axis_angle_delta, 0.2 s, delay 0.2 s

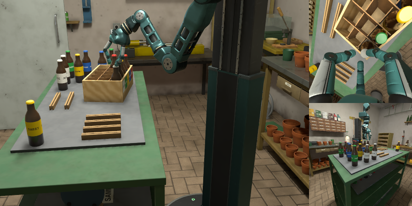R 247 -432 1068, 24 -17 -96, -79 53 -30, 31, tips 0 -23 151, 22 12 151, -20 12 152. Base. Camera 1006 855 1422, -57 -74 -36, -79 62 -1

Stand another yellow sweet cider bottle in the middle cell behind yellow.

position: 7.0 3.0 3.7; rotation: 0.04 0.02 1.00 9.1; gripper: 3.5; thumb: 0.0 -0.3 0.1; index: 0.1 0.1 0.2; middle: -0.3 0.1 0.1
base: 0.0 0.0 0.0
